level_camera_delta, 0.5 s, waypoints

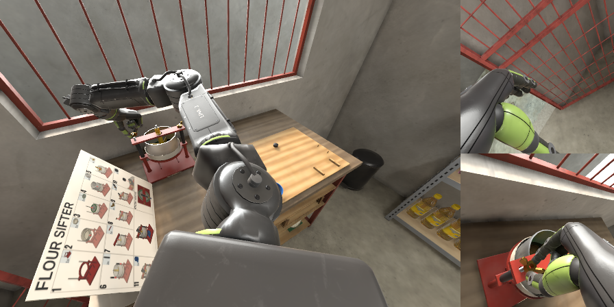R -394 398 562, -2 100 2, 25 -2 97, 3, tips 15 35 124, 16 61 126, 7 44 66, -10 42 59, -22 41 53. L -400 223 -372, -1 100 0, 100 1 3, 96, tips 15 12 123, 21 -106 124, 4 -106 125, -13 -107 122, -28 -104 102. Base. Head -81 42. Camera 639, 0 67 74, 100 0 0

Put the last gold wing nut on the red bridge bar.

R500505502501500501497t501506498i501494498m500500500r500500500l500500499 L500500500500500500500 B500500500 E501500
